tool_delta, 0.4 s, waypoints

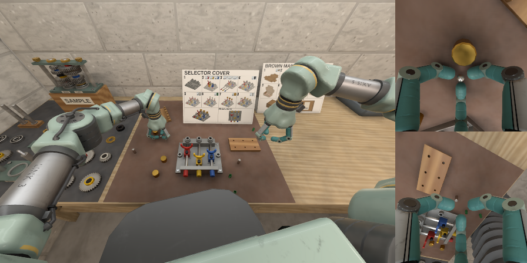R 267 385 333, 0 100 0, -11 0 -99, 24, tips 0 -20 132, 17 10 132, -17 10 133. L -204 555 486, 0 100 0, 5 0 100, 22, tips 0 19 132, 17 -10 132, -16 -10 132. Base. Head -12 46. Camera 1376, 0 72 69, 100 0 0

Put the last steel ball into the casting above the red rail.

R500500500500500500499t500500500i500500500m500500500 L501500502500500500491t500495500i496502500m503502500 B500500500
